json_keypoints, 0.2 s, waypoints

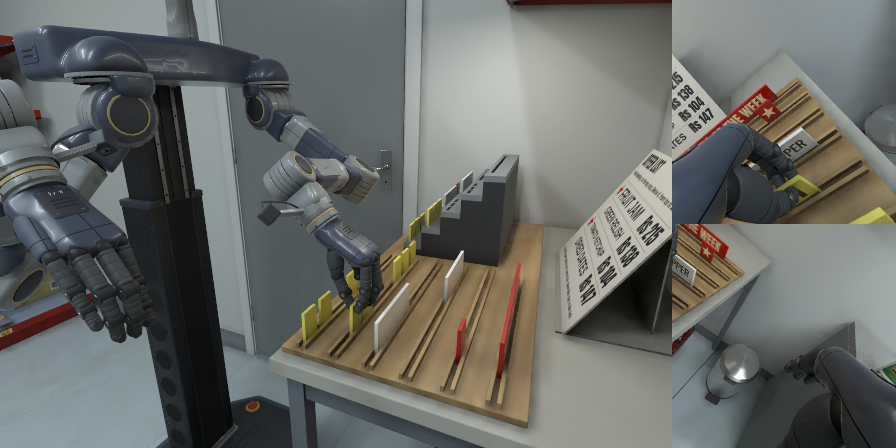R 320 -423 175, 0 0 -100, 100 0 0, 96, tips 15 -12 123, 21 106 124, 4 106 125, -13 107 122, -28 104 102. L 477 -121 68, 7 -1 -100, -100 1 -7, 2, tips 15 -38 124, 24 -55 125, 6 -55 125, -10 -40 64, -21 -39 58. Base. Camera 729 -638 378, -46 84 -29, 88 47 -3
{"right": {"points": [320.5, -423.4, 295.3, 262.3, -423.2, 175.5, 378.3, -423.2, 175.2], "thumb": [15.0, -12.0, 123.1], "index": [21.1, 105.7, 124.2], "middle": [4.0, 106.3, 125.3], "ring": [-12.5, 106.7, 121.6], "little": [-28.1, 104.4, 102.2]}, "left": {"points": [468.9, -120.5, 187.2, 466.5, -121.2, 66.8, 488.4, -121.3, 68.3], "thumb": [14.9, -37.9, 124.4], "index": [23.9, -55.0, 125.5], "middle": [5.9, -54.7, 125.1], "ring": [-10.0, -39.9, 64.2], "little": [-21.2, -39.5, 58.2]}, "base": [0.0, 0.0, 0.000]}

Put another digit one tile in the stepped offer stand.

{"right": {"points": [320.4, -423.0, 295.5, 262.2, -423.0, 175.6, 378.2, -422.9, 175.4]}, "left": {"points": [469.0, -120.4, 206.8, 467.5, -121.1, 86.4, 487.7, -121.2, 87.9], "thumb": [16.7, -50.4, 120.0], "index": [22.8, -49.9, 123.6], "middle": [5.8, -49.6, 122.7], "ring": [-10.0, -39.9, 61.3], "little": [-20.3, -39.7, 56.1]}}
